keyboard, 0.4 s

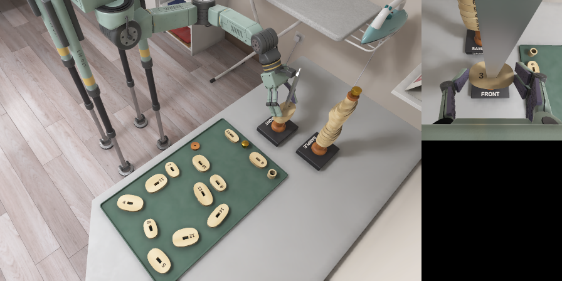R 301 793 689, 41 76 -50, -75 -4 -66, 89. Base. Camera 937, 3 83 56, 100 -4 0

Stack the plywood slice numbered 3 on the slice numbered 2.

> f1 z13
